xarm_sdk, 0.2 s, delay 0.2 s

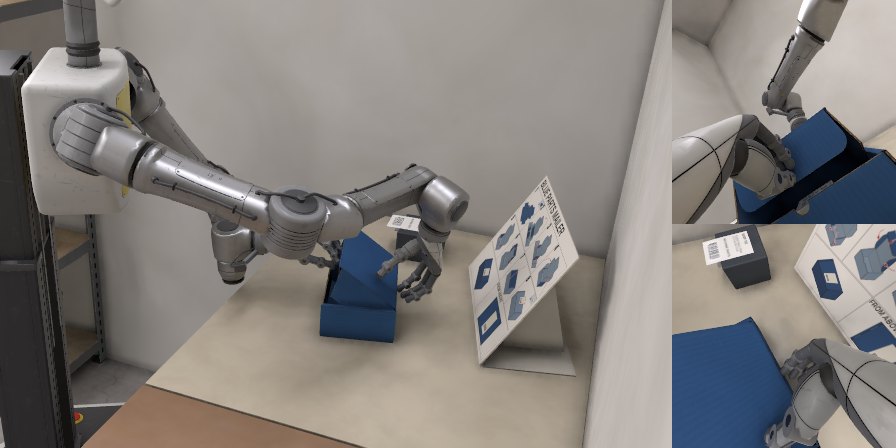R 683 -182 877, -71 5 -70, 67 31 -67, 76, tips 11 4 134, 25 95 136, 6 98 135, -12 98 131. L 559 -122 900, 81 -20 -55, -53 13 -84, 3, tips 17 -41 134, 25 -59 135, 7 -60 135, -11 -61 131. Base. Camera 289 -1605 1696, 16 89 -43, 99 -16 5
right.set_servo_cartesian([682.8, -181.5, 876.8, -136.3, -14.8, 101.1])
right.set_gripper_position(626)
right.move_thumb(10.9, 3.7, 133.7)
right.move_index(24.9, 95.1, 136.0)
right.move_middle(6.0, 97.6, 135.0)
right.move_ring(-11.6, 98.1, 131.5)
left.set_servo_cartesian([559.1, -122.4, 899.6, -123.2, 0.2, -103.6])
left.set_gripper_position(23)
left.move_thumb(16.9, -40.8, 134.1)
left.move_index(24.7, -59.2, 134.9)
left.move_middle(6.9, -60.2, 135.0)
left.move_ring(-11.2, -61.1, 131.3)
base.move(0.0, 0.0, 0.0)

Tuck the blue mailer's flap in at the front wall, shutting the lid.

right.set_servo_cartesian([674.2, -181.9, 869.9, -147.1, -14.9, 101.1])
right.set_gripper_position(604)
right.move_thumb(11.1, 3.6, 133.7)
right.move_index(25.1, 91.8, 135.8)
right.move_middle(6.0, 97.7, 135.0)
left.set_servo_cartesian([550.5, -120.8, 884.8, -124.2, 0.3, -103.6])
left.set_gripper_position(44)
left.move_thumb(17.0, -41.3, 133.8)
left.move_index(25.7, -63.2, 135.9)
left.move_middle(6.1, -60.6, 135.0)
base.move(0.1, -0.1, 0.0)
